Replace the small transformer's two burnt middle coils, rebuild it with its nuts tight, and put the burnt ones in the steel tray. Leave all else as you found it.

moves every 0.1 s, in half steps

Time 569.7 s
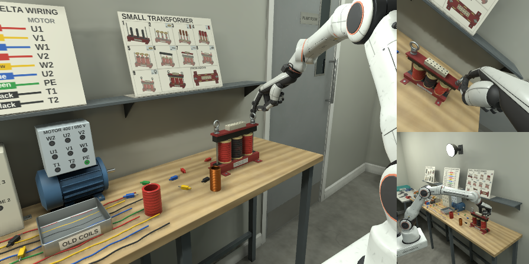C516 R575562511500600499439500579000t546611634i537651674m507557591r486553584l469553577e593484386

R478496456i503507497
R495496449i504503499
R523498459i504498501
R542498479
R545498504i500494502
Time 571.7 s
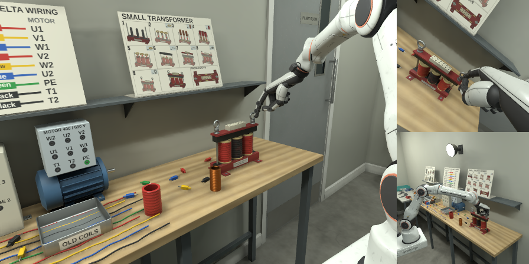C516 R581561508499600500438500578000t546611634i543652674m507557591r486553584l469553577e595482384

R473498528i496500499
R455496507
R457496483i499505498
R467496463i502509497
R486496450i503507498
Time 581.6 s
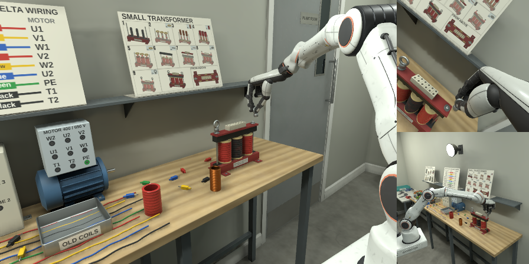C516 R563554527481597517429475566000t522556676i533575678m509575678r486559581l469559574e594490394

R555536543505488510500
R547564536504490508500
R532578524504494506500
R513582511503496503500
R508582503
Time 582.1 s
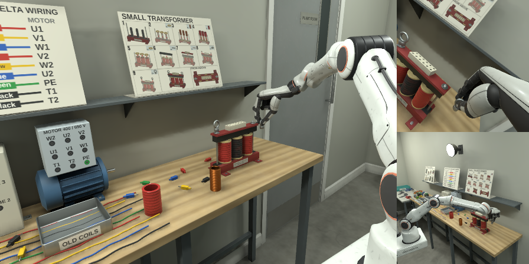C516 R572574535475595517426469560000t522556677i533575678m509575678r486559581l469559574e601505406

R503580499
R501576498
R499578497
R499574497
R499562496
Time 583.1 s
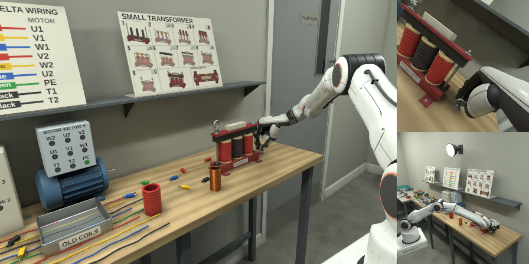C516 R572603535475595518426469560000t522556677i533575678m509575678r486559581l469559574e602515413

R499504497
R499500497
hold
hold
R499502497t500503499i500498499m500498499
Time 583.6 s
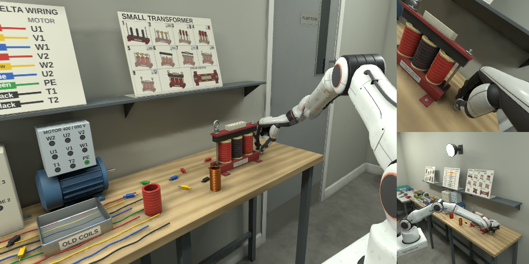C516 R572604535475595518426469560000t522556676i533574678m509575678r486559581l469559574e602515413

Rt500501500i500499500m500499500
Rt500499500i500501500m500501500
R499502497t500498500i500502500m500502500
Rt500497500i500502500m500503500
R499498497t500496500i500503500m500503500
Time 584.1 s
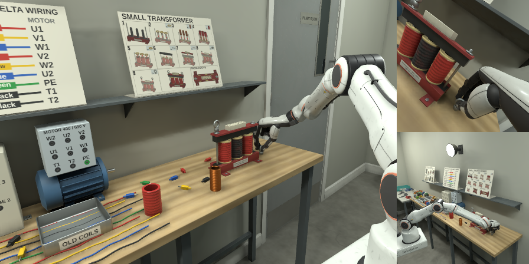C516 R572604535475595518426469560000t522556676i534577678m509578678r486559581l469559574e602515413

R499478497t500490501i500509500m500507500r500499503l500499502
R499450497t500483500i500514500m500512500r500500505l500500504
R501416498t500485500i500514500m500513500r500499505l500499505
R501398498t500492500
R499390497t500499500r500500503l502497505
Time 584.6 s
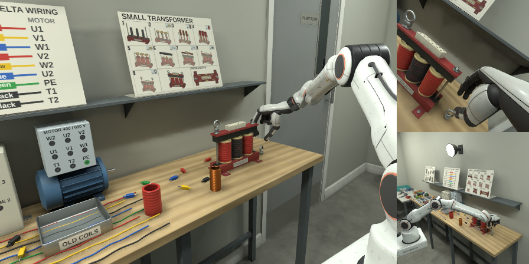C516 R572585535475595518426469560033t521538677i534593678m509592678r486558587l469557579e601509409

R497388497r500500503l502498505
R487392489r500500503l501498504
R475396480r500500503l500500503
R457406465499502497500r500500503
R441422451
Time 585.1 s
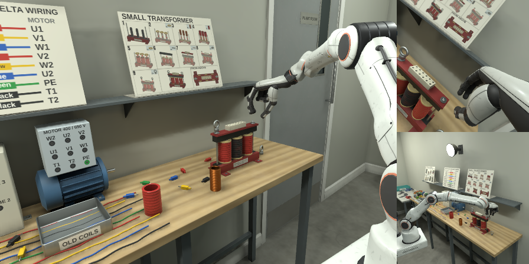C516 R565558529476595518427470561032t521539676i534593678m509593678r486558592l469555585e598498401

R426444439499502497500r500499502
R419462435497502497500
R414472431497502497500
R416478432497502497500
R416480432497502497500
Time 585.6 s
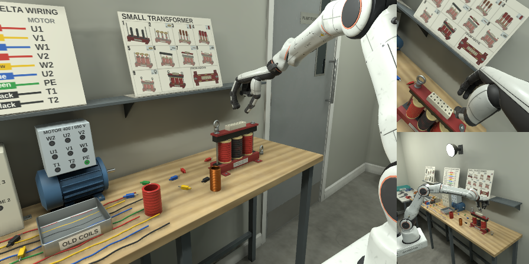C516 R543550511479596517427473563032t521539676i534593678m509593678r486557594l470555585e589482384

R414478431497500497500
R416478432498500495500
R416480432
R421484436499502497500
R430488441499502497500
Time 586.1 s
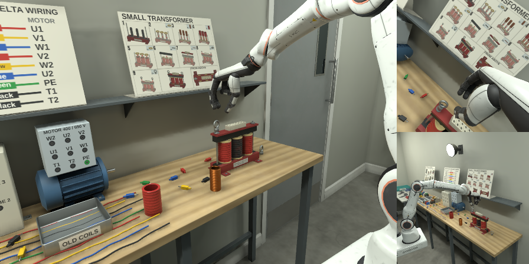C516 R521545493483597516428476565032t521539676i534593678m509593678r486557594l470555585e583474368

R453504460
R478522479498500499500
R494520494
hold
R503496499
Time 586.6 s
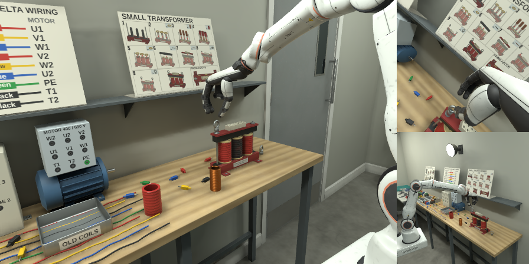C516 R516549489484597515428478565032t521539676i534593678m509593678r486557594l470555585e582473365

hold
hold
hold
R503498499
R504498499
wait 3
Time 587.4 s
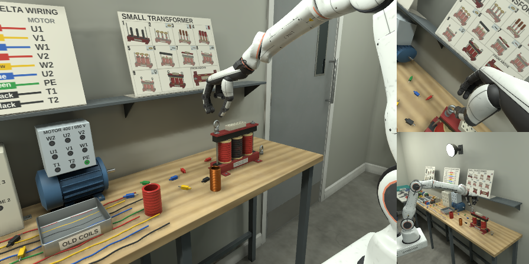C516 R516548490483597515428478565032t521539676i534593678m509593678r486557594l470555585e582473365

R501520498t500504500i500494500m500495500
R501542498
R501550498t500504500i500494500m500495500
R501542498t500504500i500494500m500495500
R501526496i500494500m500495500
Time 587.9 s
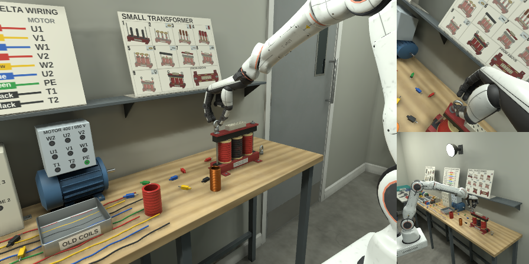C516 R516558490483597515428478565021t522544676i534586678m509587678r486557594l470555585e581474367

Rt500504500i500494500m500495500
Rt500504500i500494500m500495500
Rt500504500i500494500m500495500
Rt500504500i500493499m500495500
Rt499504500m500495500
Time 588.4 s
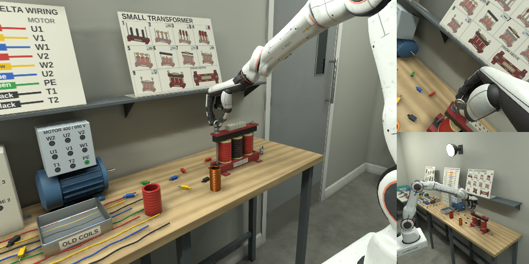C516 R516559490483597515428478565006t522550676i534576678m509579678r486557594l470555585e581474367

Rt499504500i500497500m500495500
Rt500504500
Rt500505500m499500500
Rt500502499i499498499m499498499
Rt500505498i499496498m499496498r500500497l501501497
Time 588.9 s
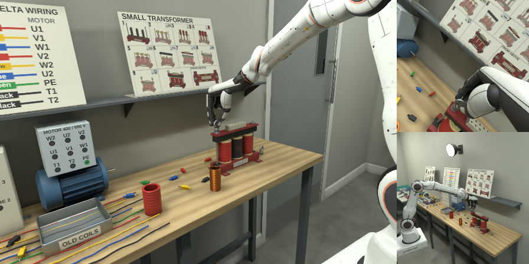C516 R516559490483597515428478565000t521554677i534574679m509576678r486557594l470555585e581474367

Rm500495498r500500496l501501496
Rt501506498i499496499r500500496
Rr500500496l501501496
R503494499r500500496
R503490499t500505499r500501496l500501497
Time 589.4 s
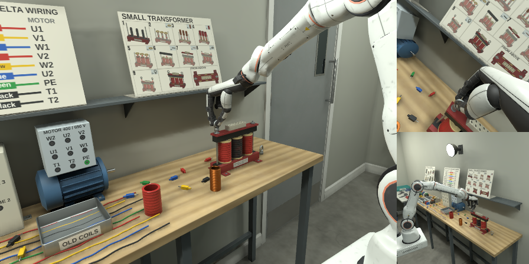C516 R516559490483597515428477565000t521554676i534573678m509575678r486557587l470557579e581474367

R503488499r500501496l500501497
R501490498
Rr500501497l500501497
hold
Rr499502498
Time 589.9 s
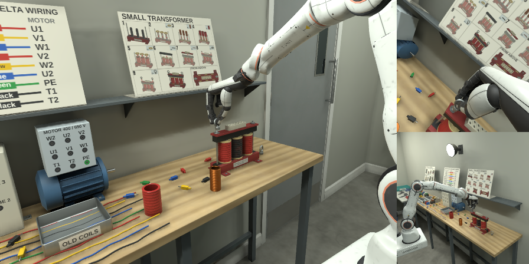C516 R516558490483597515428478565000t521555676i533572678m509574678r486559582l469559574e581474367

hold
R503496499
R503492499
R502486494
R509486476501498503500
R517492453502496505500
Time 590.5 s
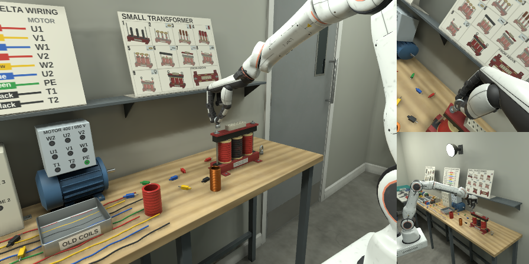C516 R517556488483597515427477565000t521555676i533572678m509574678r485560582l469559574e582473365

R526514433504494508500
R527538425504494508500
R525560430504494508500
R520572444502496507500
R515582459501496504500
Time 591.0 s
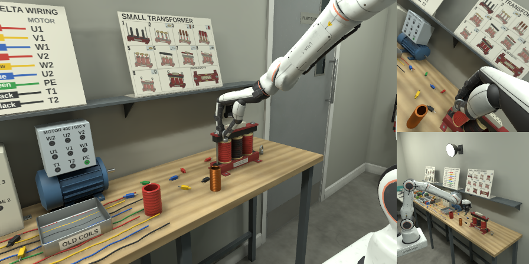C516 R523567471475595519427469560000t521555676i533572678m509574678r485560582l469559574e586469353

R510582472
R507584481497498501500
R503578491
R504578495
R503574497
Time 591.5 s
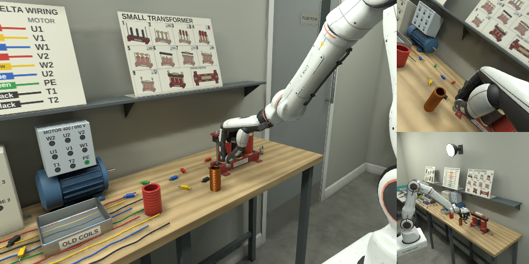C516 R524590467474595518426468559000t521555676i533572678m509574678r485560582l469559574e584472363

R501562498
R501546498
R501528498
R501518496
R501512498
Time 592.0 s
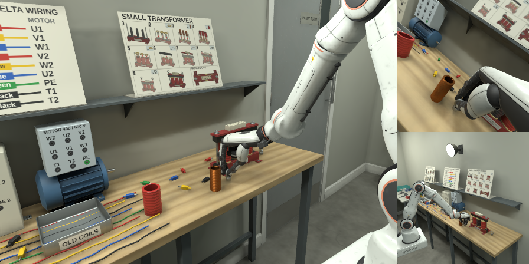C516 R524602467474595518426468559000t521555676i533572678m509574678r485560582l469559574e583476371

R501510498502500501500
hold
hold
Rt499505499
hold
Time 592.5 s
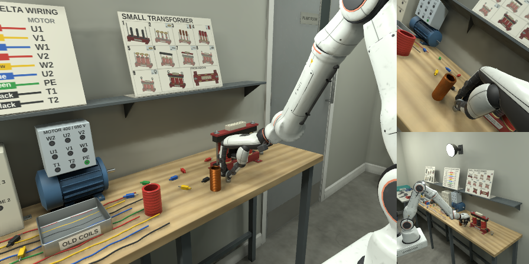C516 R524603467473595518426468559000t521555676i533572678m509574678r485560582l469559574e582476373

Rt499503499i500498499m500498499
R501500498t500501500i500499500m500499500
R501502498t500499500i500501500m500501500
Rt500498500i500501500m500501500
Ri500502500m500502500
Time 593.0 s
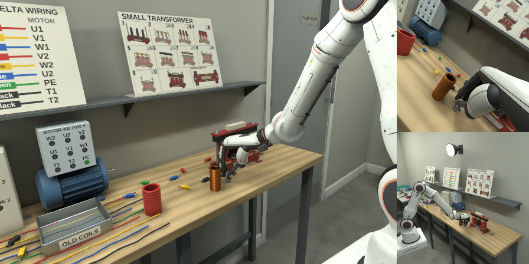C516 R524604467473595518426468559000t521554677i534573678m509575678r485560582l469559574e582476373

Rt500497500i500503500m500503500
R501496498t500493500i500508500m500507500r500499502l500499502
R503476499t501486500i500517501m500512500r500500504l501498505
R502450501t501482500i500520501m500516500r500499505l500499505
R500424500t500483500i500518500m500518500r500500505l500501504
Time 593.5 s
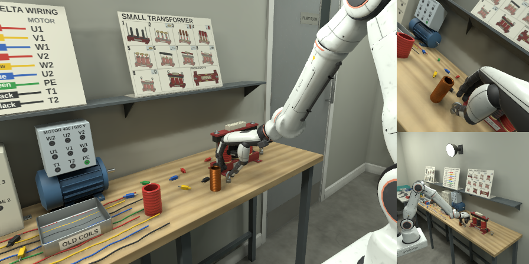C516 R524598467473595519426468559027t521541676i534590679m509588678r486559586l469557578e583475369

R501410498t500488500i500512499m500514500r500501504l500500504
R501400503t500495500i500507499r500500503
R504400508499502497500t500499500r500500503
R507404522496504494500t500501500l501499501
R511408534494506494500r500499502l501499501
